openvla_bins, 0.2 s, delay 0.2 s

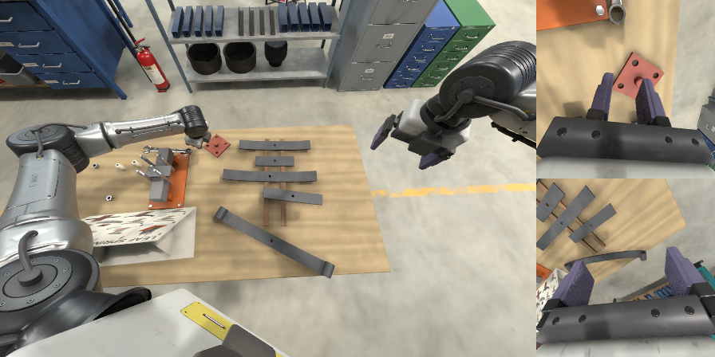R 285 -62 411, 0 38 93, 89 42 -17, 94. L -276 -152 771, -23 16 96, 28 -93 23, 32. Base. Camera 1594, 0 -38 -93

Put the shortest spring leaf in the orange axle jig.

128 128 128 128 128 128 255 165 136 131 121 133 114 88 128 128 128
